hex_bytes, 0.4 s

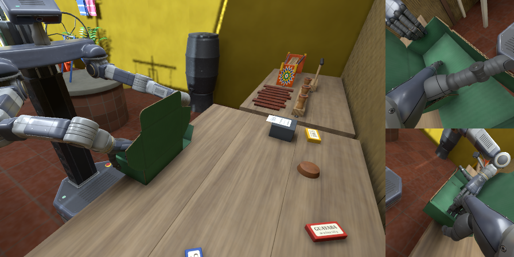R -251 478 512, 0 100 0, 43 0 90, 30, tips 15 24 124, 21 69 126, 4 69 125, -12 69 121, -27 72 109. L -99 549 699, 12 98 14, 54 -18 82, 96, tips 122 -1 31, 27 -144 96, 4 -159 96, -18 -145 98, -38 -125 84. Base. Camera 1334, 1 53 85, 100 -1 0

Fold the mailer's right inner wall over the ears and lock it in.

7FF7EF7DA7FF80081EB0B8008008008008008008008008008008008008008008008008008008008008000008008008007FB8198258008008008077DA7D5800800800800800800
